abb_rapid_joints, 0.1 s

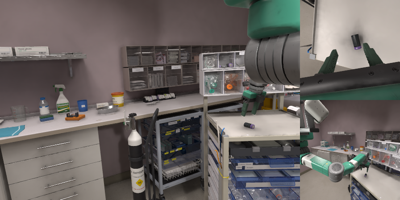R joints 1 74 -79 80 76 -83 -10, 457 412 1011, -1 25 -97, 100 -7 -3, 64. Torso joints 212. Base. Camera -416 -222 1280, 43 89 -18, 90 -44 -6
MoveAbsJ [1.1,73.9,-79.1,80.2,76.1,-83.4,-9.6], vmax, fine, tool0;
g_MoveTo 63.8;
Set_torso [212.0];
Set_base [0.0,0.0,0.0];

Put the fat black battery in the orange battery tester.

MoveAbsJ [1.8,73.2,-79.2,78.7,76.3,-82.0,-17.1], vmax, fine, tool0;
